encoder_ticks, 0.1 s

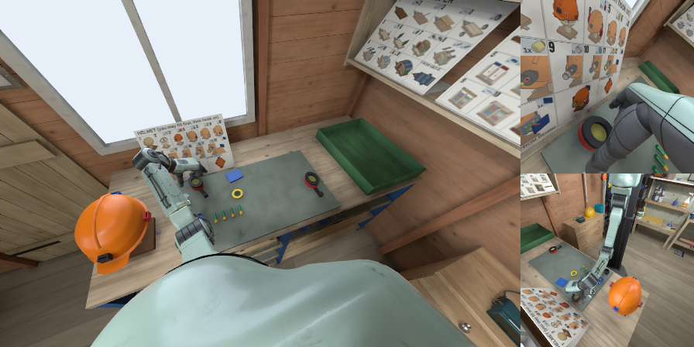R joints -4 37 75 -39 -107 75, 715 -81 82, -1 0 -100, 9 -100 -1, 80, tips 19 -11 148, 21 124 149, 7 54 101, -13 48 80. Torso joints 586. Base. Head -36 52. Camera 91 -44 780, 50 -36 -78, -59 -81 0
2007,2471,2899,1609,834,2901,80,19,-11,148,21,124,149,7,54,101,-13,48,80,586,0,0,2048,1640,2636

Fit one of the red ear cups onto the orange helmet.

2007,2471,2898,1609,834,2901,82,19,-13,148,20,125,148,8,52,93,-13,49,79,586,0,0,2048,1642,2636
